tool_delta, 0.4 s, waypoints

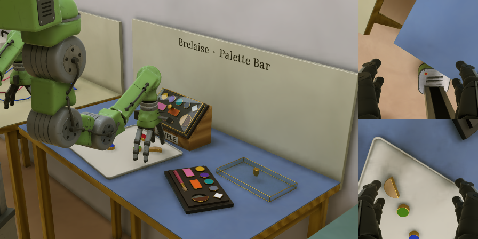R -96 732 1496, 0 100 0, -35 0 -94, 126, tips 18 -73 147, 18 73 147, -18 73 147, -18 -73 147. L -580 665 1716, 0 100 0, 96 0 -27, 126, tips 18 74 147, 18 -74 147, -18 -74 147, -18 74 147. Base. Camera 772, 0 38 92, 100 -1 0

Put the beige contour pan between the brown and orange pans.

R499486500500500494493t500508500i500491500m500492500r500508500 L500500500500500500500 B500500500
